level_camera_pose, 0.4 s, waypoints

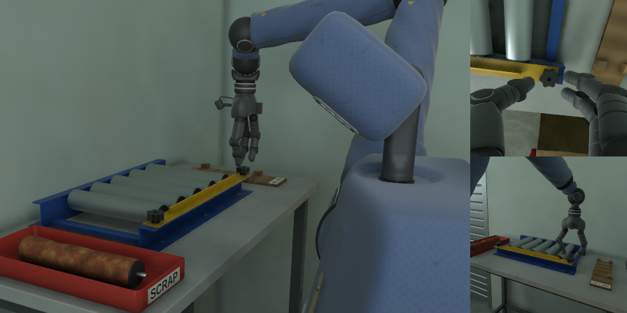R 32 305 1420, 0 100 0, 34 0 94, 44, tips 0 -34 176, 15 33 178, -15 32 178. Base. Camera 416, 1 21 98, 100 -3 0
R508576605500600500534500594044t500500500i500500500m500500500 B500500500

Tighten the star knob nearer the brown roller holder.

R508584605501600500529500596044
